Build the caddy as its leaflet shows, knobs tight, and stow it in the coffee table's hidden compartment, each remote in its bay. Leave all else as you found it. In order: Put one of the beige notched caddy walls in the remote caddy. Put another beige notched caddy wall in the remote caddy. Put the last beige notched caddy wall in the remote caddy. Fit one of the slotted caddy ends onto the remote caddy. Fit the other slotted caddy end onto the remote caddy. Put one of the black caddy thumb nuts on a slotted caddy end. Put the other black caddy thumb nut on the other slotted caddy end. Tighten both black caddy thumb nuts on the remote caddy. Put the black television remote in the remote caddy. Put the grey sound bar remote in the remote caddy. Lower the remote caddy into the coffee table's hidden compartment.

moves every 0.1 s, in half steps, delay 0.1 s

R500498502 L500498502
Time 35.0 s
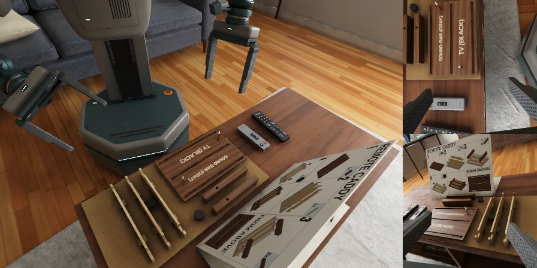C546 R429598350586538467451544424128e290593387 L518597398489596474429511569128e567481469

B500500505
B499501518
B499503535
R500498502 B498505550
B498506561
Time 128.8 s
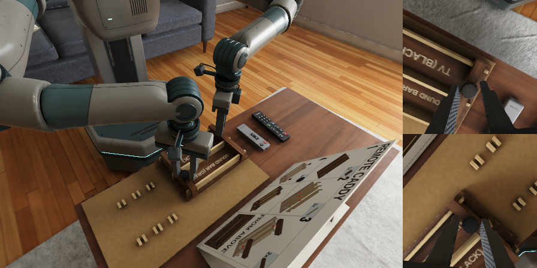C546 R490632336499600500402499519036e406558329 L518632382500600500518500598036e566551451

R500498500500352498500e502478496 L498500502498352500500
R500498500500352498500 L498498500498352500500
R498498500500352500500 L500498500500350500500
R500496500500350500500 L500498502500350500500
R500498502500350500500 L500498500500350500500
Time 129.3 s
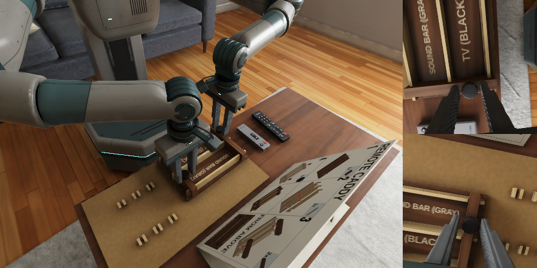C546 R490632336500600499431500428036e406554328 L517632382500600500427500568036e566555451

R500498502500350500500 L500498502500352500500
R500498502500352500500 L498498502498352500500e498522506
R498498500500352500500 L500498502498352500500
R498498500500352500500 L500498500500352500500
R498498500500352500500 L500500500500350500500
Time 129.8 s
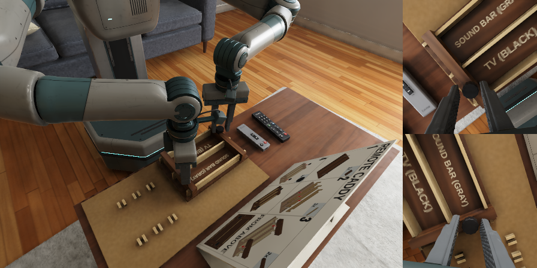C546 R490632336501600500533500406036e406551328 L518632382500600500406500465036e565561453

R500498502500350500500 L498500500500350500500
R500498502500350500500 L498500502500350500500
R500498502500350500500 L498498502500352500500
R500498500500352500500 L500498502500352500500e492526502
R498498500500352500500 L500498500500352500500
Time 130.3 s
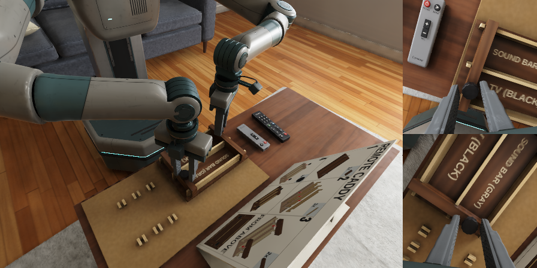C546 R490632336501600500597500478036e406550327 L517632382500600500479500402036e564567454

R498498500500376500500 L500498500500374500500
R498498502500418500500 L500498500500418500500
R500498502500458500500 L498498502500458500500
L500498502
R500498502500496500464 L498498502500496500465
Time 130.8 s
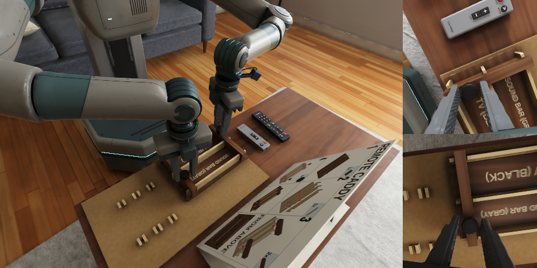C546 R490632336500600501592499540036e406549327 L518632382500600500542500409036e563569454

hold
hold
hold
R500498502500524500500 L500498500500524500500
R500498502500566500500e506502502 L500498500500566500500
